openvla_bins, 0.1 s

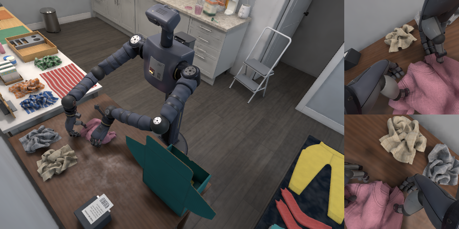R -558 101 1265, 33 43 84, -64 76 -14, 46, tips 15 16 125, 21 77 125, 4 78 125, -12 78 122, -27 80 109. L -446 153 1246, -18 59 79, 56 -59 57, 40, tips 15 -19 125, 21 -74 125, 4 -74 125, -13 -74 122, -28 -77 109. Base. Camera 1057, 11 -70 -71

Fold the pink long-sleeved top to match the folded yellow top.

128 128 128 128 128 128 124 128 128 128 128 128 128 129 128 128 128 128 128 128 128 128 128 129 129 128 128 128 104 127 128 128 128 128 128 128 128 128 128 128 128 128 128 128 128 128 128
